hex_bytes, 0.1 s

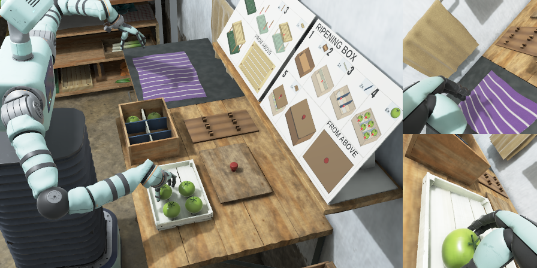R -131 1115 1055, 1 100 1, 49 -1 87, 68, tips 13 -1 105, 18 79 105, 4 80 106. L -301 891 1704, 1 100 -1, -97 0 -24, 81, tips 12 8 104, 18 -87 105, 3 -87 106. Base. Camera 1149, 0 63 78, 100 0 0

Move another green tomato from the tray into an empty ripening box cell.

800800800800800800445800800800800800800800800800800800800800800800000800800800800800800800800800800800800
